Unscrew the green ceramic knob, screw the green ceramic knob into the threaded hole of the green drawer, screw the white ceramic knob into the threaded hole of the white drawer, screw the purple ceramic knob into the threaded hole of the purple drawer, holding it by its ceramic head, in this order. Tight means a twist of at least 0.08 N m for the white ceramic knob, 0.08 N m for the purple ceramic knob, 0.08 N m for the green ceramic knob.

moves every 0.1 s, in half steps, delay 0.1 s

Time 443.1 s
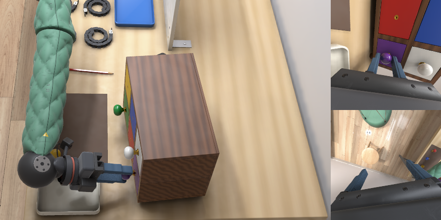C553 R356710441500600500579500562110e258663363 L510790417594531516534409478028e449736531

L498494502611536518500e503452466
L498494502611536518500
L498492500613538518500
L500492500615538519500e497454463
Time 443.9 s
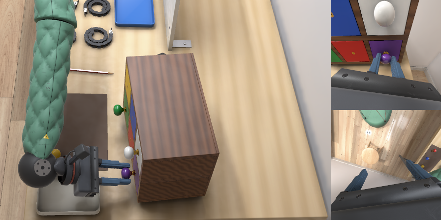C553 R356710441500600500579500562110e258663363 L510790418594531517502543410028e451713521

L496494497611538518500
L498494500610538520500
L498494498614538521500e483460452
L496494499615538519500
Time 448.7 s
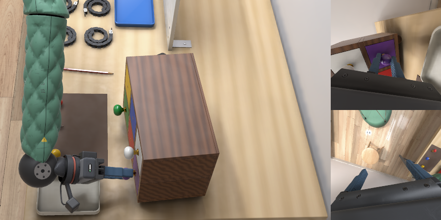C553 R356710441500600500579500562110e258663363 L510790418594531516465583544028e446693509

hold
L498494500
hold
hold
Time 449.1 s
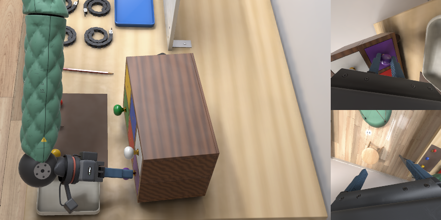C553 R356710441500600500579500562110e258663363 L510790418594531516465582546028e446693509

L496494499455484493508
L496494499407470484500
L498494500390464480500e507560516
L498494500388464480500
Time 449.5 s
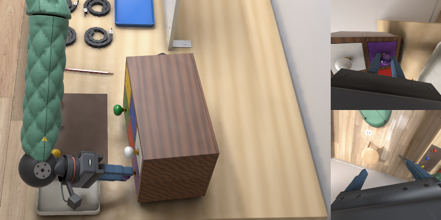C553 R356710441500600500579500562110e258663363 L510790417594531516470595491036e449699514

L498496502390464480500
L498498502387462482500
L498498502385462481500e500562510
L498498502388464480500
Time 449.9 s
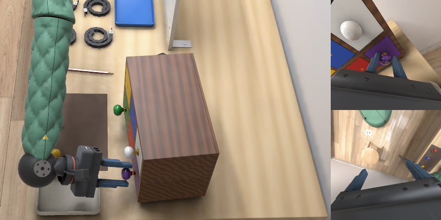C553 R356710441500600500579500562110e258663363 L510790417593532516494558419036e451710520

L498496502388464480500
L498496502388462480500
L496496499390462480500e491560504
L496498501390464480500
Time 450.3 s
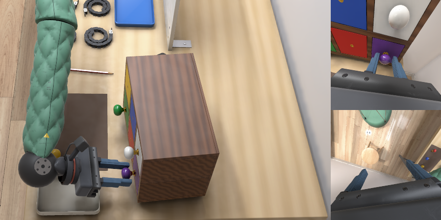C553 R356710441500600500579500562110e258663363 L510790417594531516523480405036e451722526

L498496502388462480500
L498498502390464480500e487560504
L496496499388464480500
L496496499390464480500
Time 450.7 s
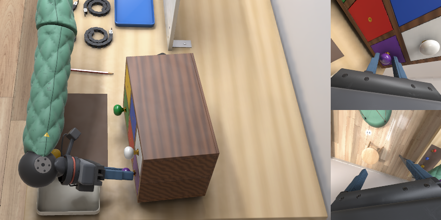C553 R356710441500600500579500562110e258663363 L510790418594531516535415461036e450733530

L496496501392464480500e482558496
L498496502394466481500
L498494500415472485500
L496498499445482491489
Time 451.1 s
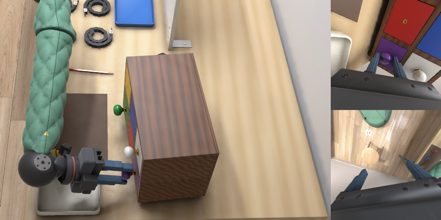C553 R356710441500600500579500562110e258663363 L510790418594531516524410537036e447744533

L496496499490496498500
L498496502532510504500
L498496500569524510500e505468476
L498496500597534515500
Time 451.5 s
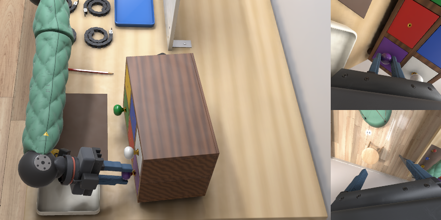C553 R356710441500600500579500562110e258663363 L510790418594531516528406520028e448741532

L498496500609536518500
L498494502613536518500e505450466
L498494502611536518500
L498494500613538518500
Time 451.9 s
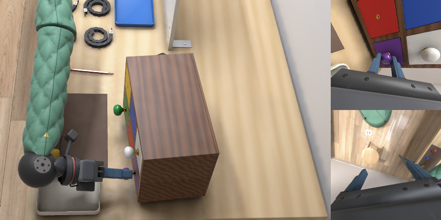C553 R356710441500600500579500562110e258663363 L510790418594531516535428440029e450730529

L498492500613538518500e499452465
L498492500613538518500e496452458
L500492500613538518500e494454458
L500492498613540518500e494456460
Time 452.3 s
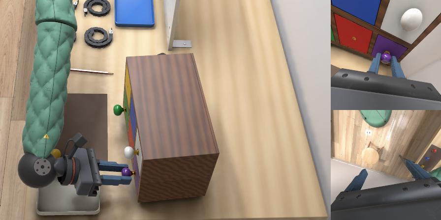C553 R356710441500600500579500562110e258663363 L510790418593531517517503402029e451718524

L500492498611540518500e492458458
L498494498611538518500
L496494497613538518500
L496494497610538520500
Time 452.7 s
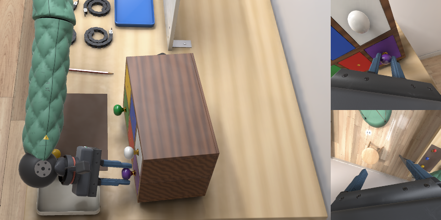C553 R356710441500600500579500562110e258663363 L510790418594530517487575435029e450708518

L496494497612538520500e483458454
L496494497612538520500
L496494497611538518500
L496494499597532515510
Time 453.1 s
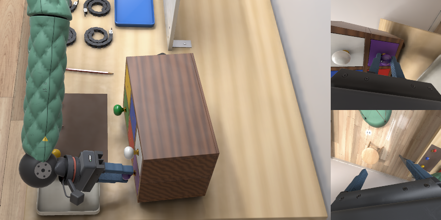C553 R356710441500600500579500562110e258663363 L510790418594531516467593516028e448697512

L496494499522508504508
L496492499439480490500e502536502
Re504514499 L497496504396466481500e507558516
L498496500388464480500
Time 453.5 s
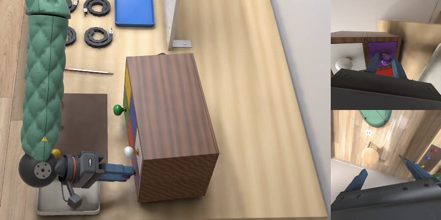C553 R356710441500600500579500562110e259663363 L510790417594531516470595491036e448699514

L498498502388464480500
L498498502388462480500e501562515
L498496502387462482500
L496494499388464480500
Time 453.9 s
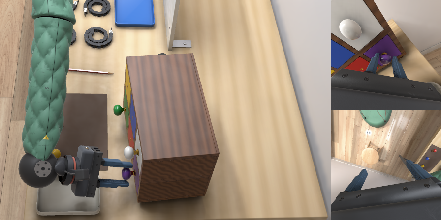C553 R356710441500600500579500562110e258663363 L510790418594532516494558419036e451710520

L496496501388464480500
L498498502388462480500e493562503
L498498502390464480500
L498496500388464480500
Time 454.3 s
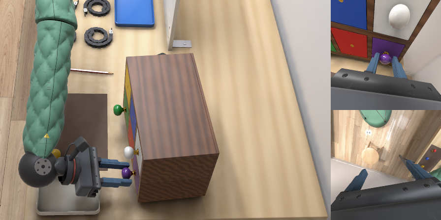C553 R356710441500600500579500562110e258663363 L510790418594531516523478405036e451722526

L498496502390464480500e489562504
L496496501388462480500
L496496499390464480500
L496498501388462480500e482562498
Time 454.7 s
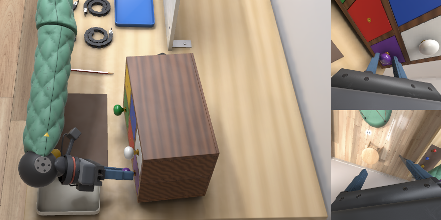C553 R356710441500600500579500562110e258663363 L510790418594531516535415461036e450734530

L498496502390464480500
L496494499394466481500e481556492
L496496499413472485500
L498494500445482491489
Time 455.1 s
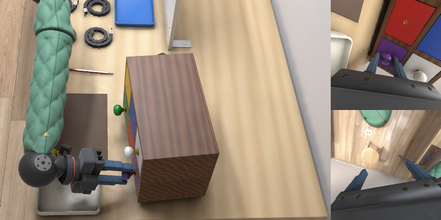C553 R356710441500600500579500562110e258663363 L510790418594531516524410537036e447743532

L498498502488496498500
L498496502532512504500
L496494499571524510500e505466475
L496494499597532515500
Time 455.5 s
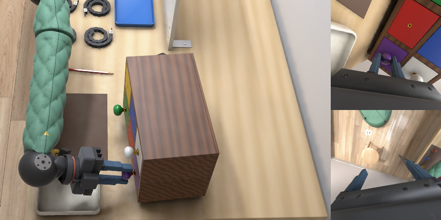C553 R356710441500600500579500562110e258663363 L510790418594531516528406521028e448741532

L498494500611536518500
L498494500613538518500e505452466
L498494500615538519500
L498494500611536518500
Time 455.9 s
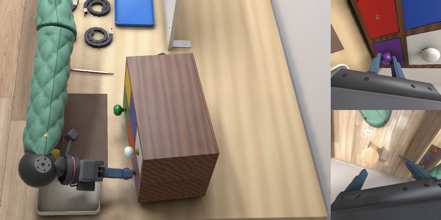C553 R356710441500600500579500562110e258663363 L510790418594531516534428439029e450730529

L498494500613538518500e499452463
L498492500613538518500
L500492500611538518500
L500492500611538518500e493458462
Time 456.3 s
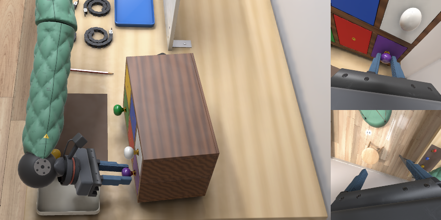C553 R356710441500600500579500562110e258663363 L510790418593531517517502401029e451719524

L500492498613540518500e491454453
L498494498611538518500e489458455
L498494498611538518500
L498494500612538520500
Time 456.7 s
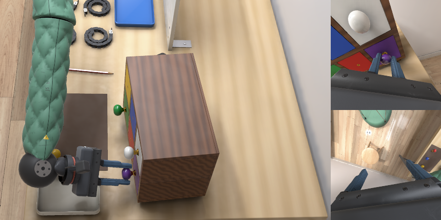C553 R356710441500600500579500562110e258663363 L510790418594530516487575436028e450708518

L496494497610538520500e483458452
L496494499614538521500
L496494497613538518500
L496494499605536517500
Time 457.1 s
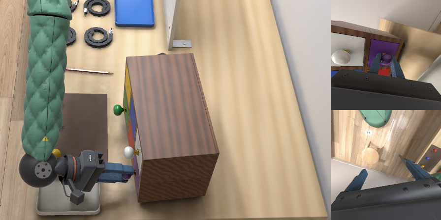C553 R356710441500600500579500562110e258663363 L510790418594531516467593515028e448697512

L496494499567524511500
L498494500525508505500
hold
hold
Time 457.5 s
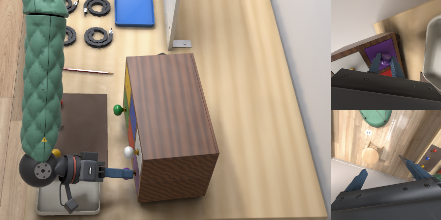C553 R356710441500600500579500562110e259663363 L510790418594531516465582546028e446693509

L498492500453486491508
L496492499407470484500e506548509
L498494500392464480500
L496494499389464482500
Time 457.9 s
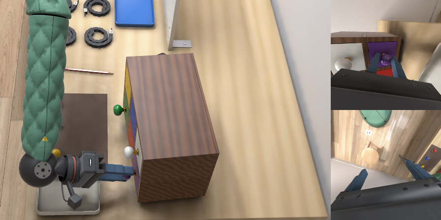C553 R356710441500600500579500562110e258663363 L510789417594531516470595492036e448699513

L497498504391464482500
L498498502390464480500
L498498502392464480500e500562510
L498498502392464480500
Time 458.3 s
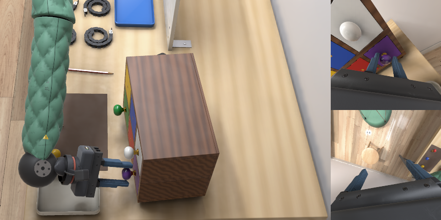C553 R356710441500600500579500562110e258663363 L510790418594531516493561421036e451710520

L498496500388464480500
L498496502390464480500e495560507
L496496501391464482500
L496496501393464483500
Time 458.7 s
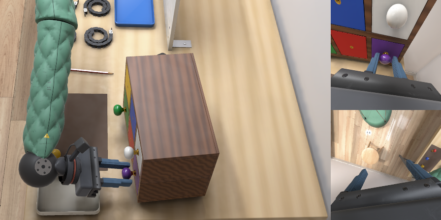C553 R356710441500600500579500562110e258663363 L510790417594531516522483404036e451721526

L498498502392464480500e489560504
L498496500392464480500
L496496499392464480500
L496498501396464481500
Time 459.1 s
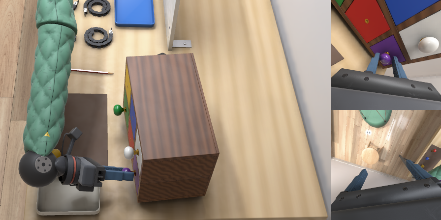C553 R356710441500600500579500562110e258663363 L510790418594532516535424445036e450729529

L498498502415472485500e485548491
L498496502447484489490
L496494501491498496500
L496496499532510504500
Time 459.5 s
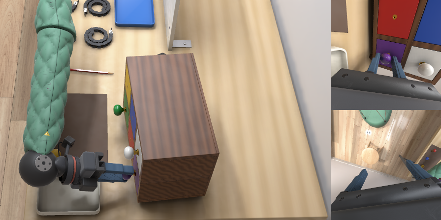C553 R356710441500600500579500562110e258663363 L510790418594531516532406495028e449738531

L496494499569522512500
L496494499597532515500e502458468
L498494500609536518497
L498494500611536518500
